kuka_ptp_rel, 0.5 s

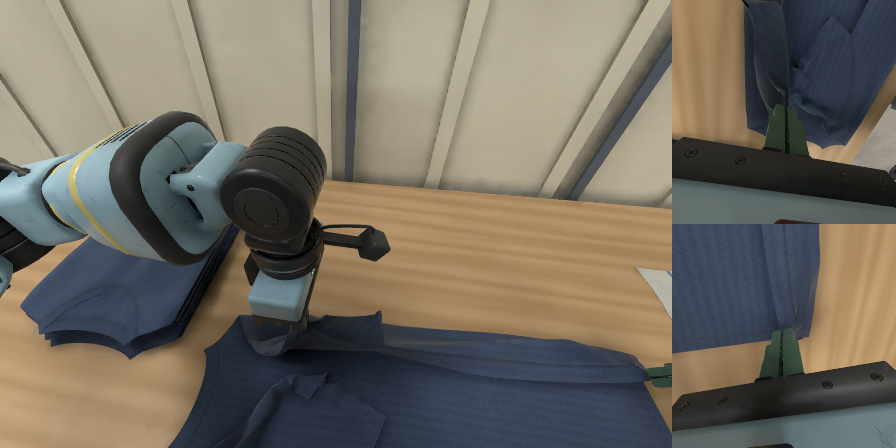R joints 3 105 1 122 -94 47 -64, 420 -412 886, 27 12 -95, 94 19 29, 2. L joints 110 29 -77 122 91 -101 0, 384 89 978, 1 0 -100, -100 3 -1, 2. Torso joints 417. Base. Head 8 43. Camera 190 13 1329, 72 11 -68, 15 -99 0

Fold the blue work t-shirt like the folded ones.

R: PTP_REL {A1 15.60, A2 0.64, A3 -21.09, A4 2.90, A5 0.04, A6 -8.40, A7 -14.94}
R: GRIP(0.0)
L: PTP_REL {A1 -3.75, A2 0.26, A3 -4.32, A4 11.45, A5 -4.47, A6 2.80, A7 7.94}
L: GRIP(0.0)
